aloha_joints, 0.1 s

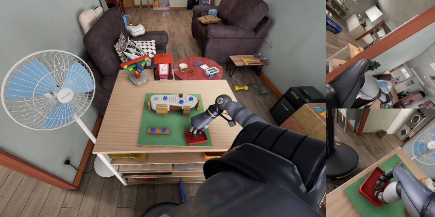R joints -25 48 20 95 89 -80 -87, 313 -435 812, -1 0 -100, 30 95 0, 18, tips 14 30 125, 24 62 125, 6 63 125, -10 43 56, -22 42 51. L joints 18 28 51 119 82 -78 68, 459 419 1292, 52 -84 13, -85 -52 3, 96, tips 15 12 123, 21 -106 124, 4 -106 125, -13 -107 122, -28 -104 102. Torso joints 759. Base. Head -37 49. Camera 113 -47 1468, 53 -40 -75, -60 -80 0
[0.312, 0.490, 0.898, 2.072, 1.439, -1.358, 1.183, 1.00, 0.015, 0.012, 0.123, 0.021, -0.106, 0.124, 0.004, -0.106, 0.125, -0.013, -0.107, 0.122, -0.028, -0.104, 0.102, -0.438, 0.842, 0.341, 1.660, 1.550, -1.388, -1.518, 0.19, 0.014, 0.030, 0.125, 0.024, 0.062, 0.125, 0.006, 0.063, 0.125, -0.010, 0.043, 0.056, -0.022, 0.042, 0.051, 0.759, 0.000, 0.000, 0.000, -0.648, 0.850]

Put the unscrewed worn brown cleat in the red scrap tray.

[0.313, 0.490, 0.897, 2.072, 1.438, -1.358, 1.184, 1.00, 0.015, 0.012, 0.123, 0.021, -0.106, 0.124, 0.004, -0.106, 0.125, -0.013, -0.107, 0.122, -0.028, -0.104, 0.102, -0.435, 0.840, 0.336, 1.655, 1.548, -1.386, -1.522, 0.21, 0.014, 0.028, 0.125, 0.024, 0.064, 0.125, 0.006, 0.065, 0.125, -0.010, 0.042, 0.056, -0.021, 0.041, 0.051, 0.759, 0.000, 0.000, 0.000, -0.647, 0.850]
